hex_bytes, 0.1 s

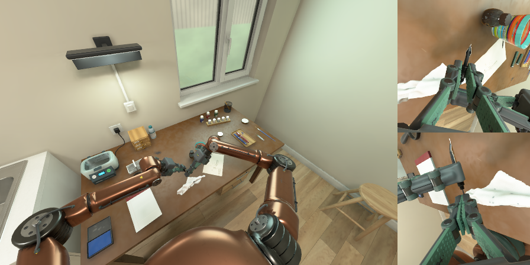R -70 771 417, -61 69 -39, 58 72 38, 0. L -107 772 453, 52 76 39, 65 -64 40, 10. Camera 1626, 0 70 71, 100 0 0

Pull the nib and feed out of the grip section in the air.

7F9805790800800800FFF800800800800800800FFF
